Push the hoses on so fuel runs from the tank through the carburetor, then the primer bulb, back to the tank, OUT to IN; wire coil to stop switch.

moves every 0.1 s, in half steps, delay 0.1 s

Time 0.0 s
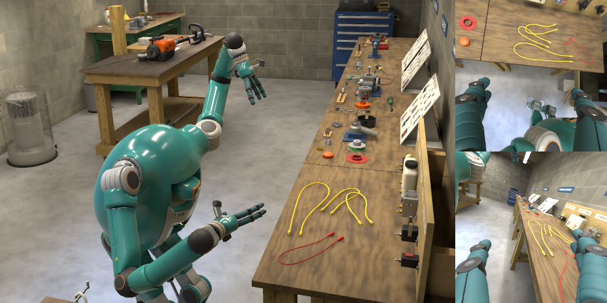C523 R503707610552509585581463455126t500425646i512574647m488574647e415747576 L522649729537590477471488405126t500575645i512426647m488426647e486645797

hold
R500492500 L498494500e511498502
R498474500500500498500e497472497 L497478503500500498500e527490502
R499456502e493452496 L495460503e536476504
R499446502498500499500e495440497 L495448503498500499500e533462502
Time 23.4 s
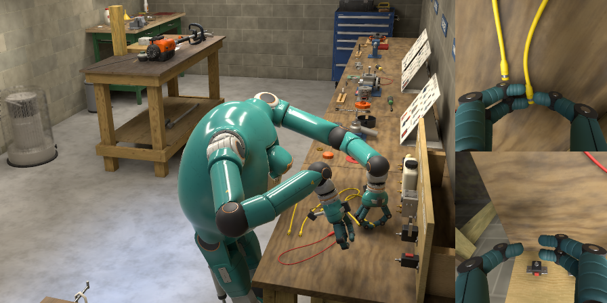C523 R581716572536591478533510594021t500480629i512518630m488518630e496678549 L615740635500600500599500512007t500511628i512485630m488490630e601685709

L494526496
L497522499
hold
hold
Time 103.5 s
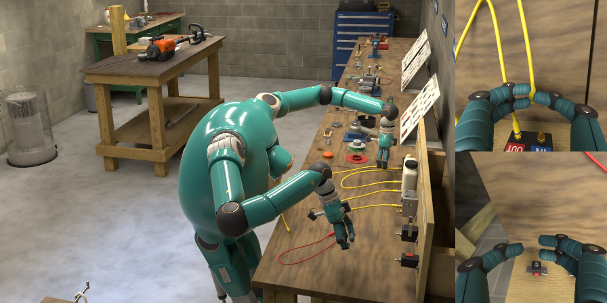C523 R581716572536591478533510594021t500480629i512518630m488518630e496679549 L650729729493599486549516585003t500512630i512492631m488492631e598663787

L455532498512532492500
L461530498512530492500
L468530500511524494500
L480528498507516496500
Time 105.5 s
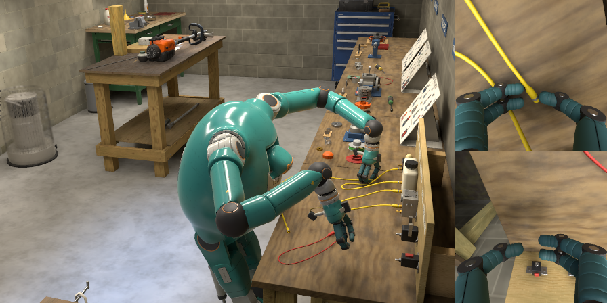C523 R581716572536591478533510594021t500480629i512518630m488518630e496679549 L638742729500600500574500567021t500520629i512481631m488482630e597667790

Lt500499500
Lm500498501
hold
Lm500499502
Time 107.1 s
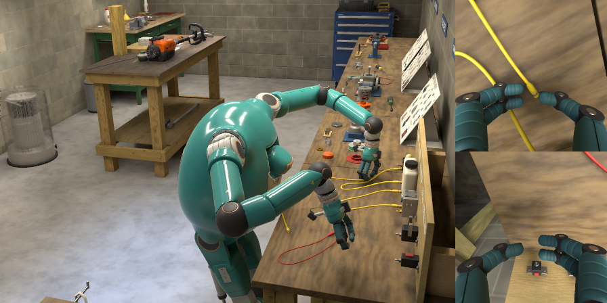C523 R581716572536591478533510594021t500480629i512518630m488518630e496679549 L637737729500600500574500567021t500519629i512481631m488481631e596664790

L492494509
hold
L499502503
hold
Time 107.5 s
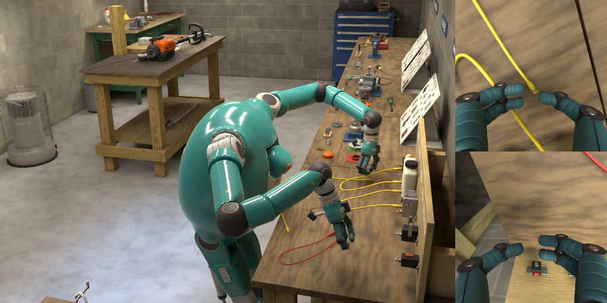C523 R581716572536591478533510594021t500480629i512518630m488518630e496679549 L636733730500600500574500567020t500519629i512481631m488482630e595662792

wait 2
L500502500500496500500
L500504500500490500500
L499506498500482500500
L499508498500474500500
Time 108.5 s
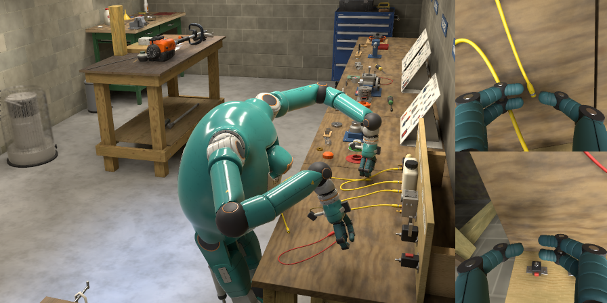C523 R581716572536591478533510594021t500480629i512518630m488518630e496679549 L636735730500600500555500584021t500519629i512481631m488482630e595663791

L500510500500464500500
L499512498500466500500
L500512500500472500500
L500512500500478500500e500498500
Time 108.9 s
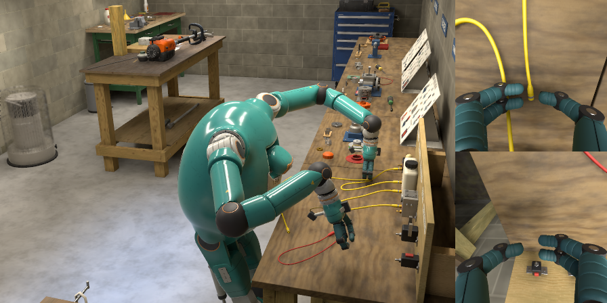C523 R581716572536591478533510594021t500480629i512518630m488518630e496678549 L636738730500600500530500595021t500519629i512481631m488482630e595664791

L500516500500488500500
L500520500
L500522500500500500500m500500501
L500518500
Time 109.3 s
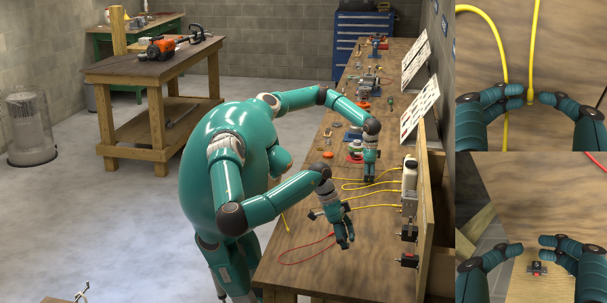C523 R581716572536591478533510594021t500480629i512518630m488518630e496678549 L636741730500600500520500598020t500519629i512481631m488482630e596665791

L498512501
hold
hold
hold
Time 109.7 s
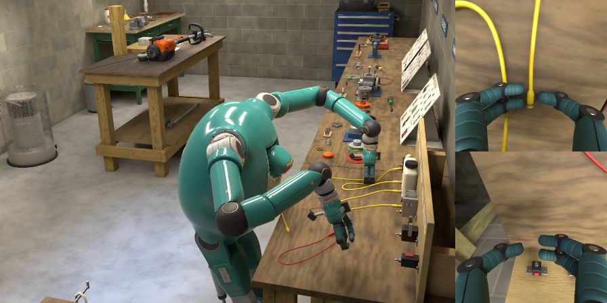C523 R581716572536591478533510594021t500480629i512518630m488518630e496679549 L636743730500600499520501598020t500519629i512482630m488482630e596666791

Lm500499501
Lt500501501
hold
Li500500501
Lt500497501i500504501m500503501
L498506501t500496500i500505500m500504500
Lt500495500i500505500m500505500
L499506503t500496500i500505500m500505500
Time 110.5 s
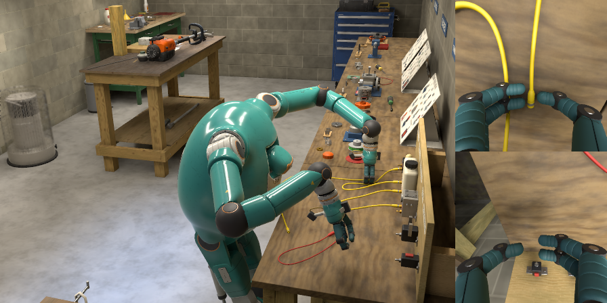C523 R581716572536591478533510594021t500480629i512518630m488518630e496679549 L636743730500600499520501598015t500516629i512484631m488485630e596666791

Lt500497500i500505500m500505500
Lt500497500i500505500m500504500
Lt500497500i500505500m500504500
Lt500501500i500505500m500500501
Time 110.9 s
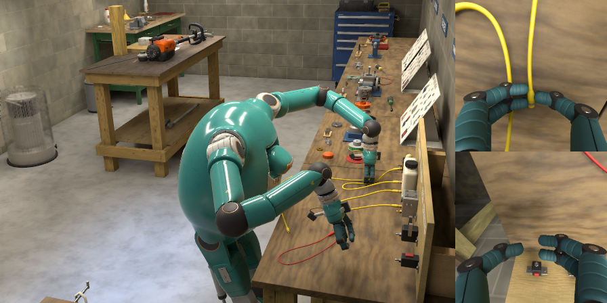C523 R581716572536591478533510594021t500480629i512518630m488518630e496679549 L636742730500600499520501598007t500513630i512488631m488489630e596666791

Li500506499m500499500
Li500506499
Li500506499
Lt500499499i500501499
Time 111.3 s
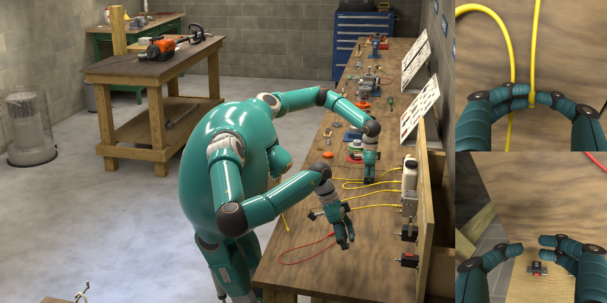C523 R581716572536591478533510594021t500480629i512518630m488518630e496679549 L636742730500600499520501598007t500514630i512491631m488489630e596666791

Lt500494497i500505497m500503499
Lt500489494i500509495m500508497
Lt500486492i500512493m500510495
Lt500489494i500511494m500508496
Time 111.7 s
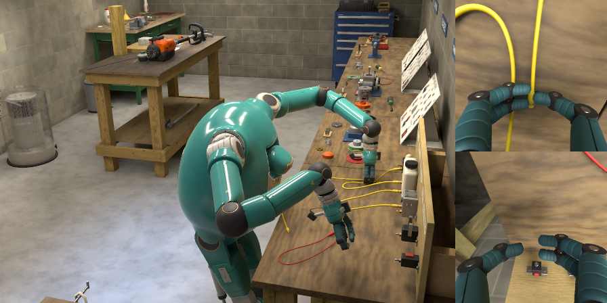C523 R581716572536591478533510594021t500480629i512518630m488518630e496679549 L636742730500600499520501598003t500511628i512492631m488490629e596666791

Lt500489493m500509496
Li500511494
Lt500488492i500512493m500510495
hold
hold
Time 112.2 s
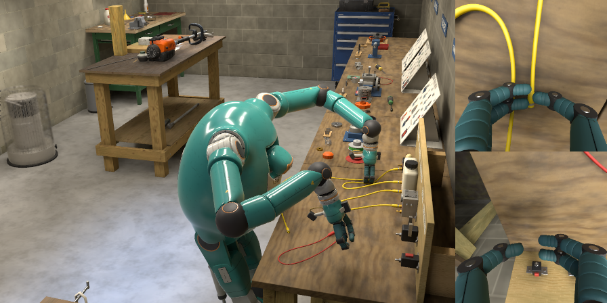C523 R581716572536591478533510594021t500480629i512518630m488518630e496679549 L636742730500600499520501598002t500511629i512492631m488490629e596666791

hold
hold
hold
hold
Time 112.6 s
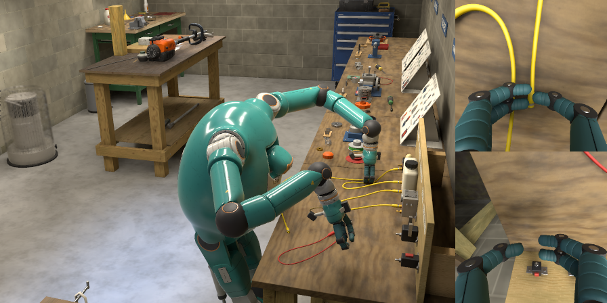C523 R581716572536591478533510594021t500480629i512518630m488518630e496679549 L636742730500600499520501598002t500511629i512492631m488490629e596666791

hold
hold
hold
hold
hold
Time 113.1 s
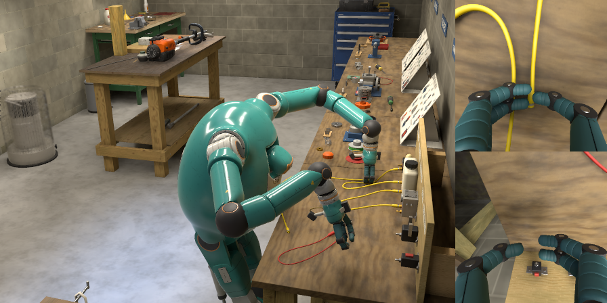C523 R581716572536591478533510594021t500480629i512518630m488518630e496679549 L636742730500600499520501598002t500511629i512492631m488490629e596666791

hold
hold
L497500505
L497492505
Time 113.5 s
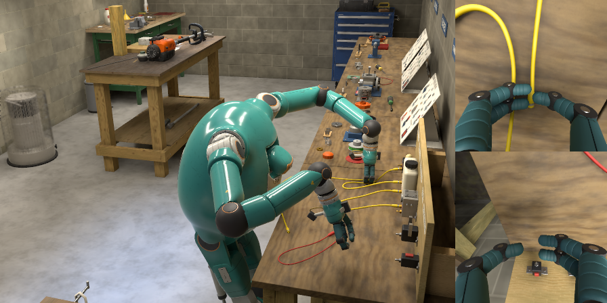C523 R581716572536591478533510594021t500480629i512518630m488518630e496679549 L636742730500600499520501598002t500511629i512492631m488490630e596666791

L499482503
L500474500499500498500
L501468497498502492500
L502462499497504484500
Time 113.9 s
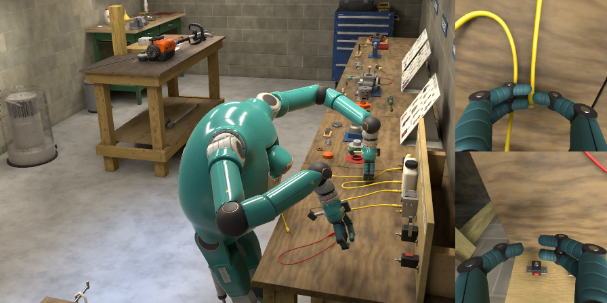C523 R581716572536591478533510594021t500480629i512518630m488518630e496678549 L636738730501600499520500598002t500511629i512493631m488490630e595664792

L514446504498506473500
L528432508497510472500
L547440508492512496500
L561460508485512526500
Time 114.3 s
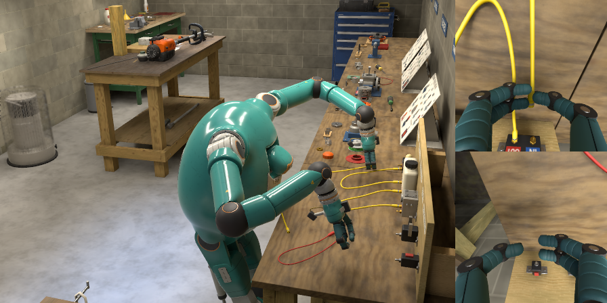C523 R581716572536591478533510594021t500480629i512518630m488518630e496678549 L641725731518598496526499597002t500511629i512493631m488490630e591658796

L555482501477510539500
L539496498476508537500
L530506496483506526500
L528510495492502513500
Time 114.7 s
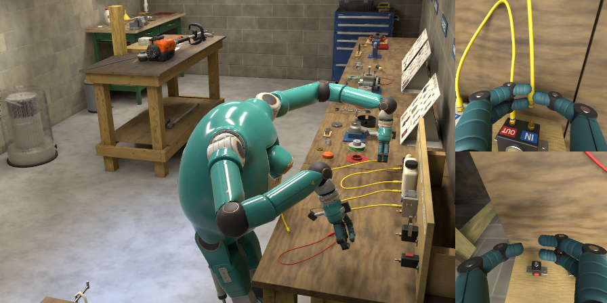C523 R581716572536591478533510594021t500480629i512518630m488518630e496678549 L651722731491598481530521593002t500511629i512493631m488490630e596661790

L523510495
L519510494
L511506496
hold
